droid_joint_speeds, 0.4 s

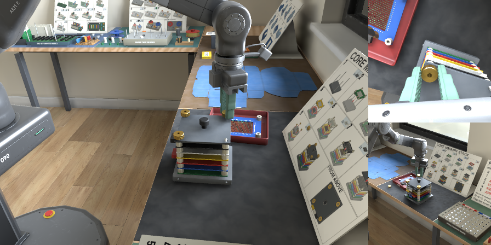R joints -19 59 55 0 66 167, 698 152 882, 0 0 -100, 52 -85 0, 23. Torso joints 453. Base. Camera 789 -516 1241, -26 83 -50, 96 27 -4

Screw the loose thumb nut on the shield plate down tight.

[0.00, -0.01, 0.02, -0.01, -0.03, -1.13, 0.65, 0.000, 0.000, 0.000, 0.000]
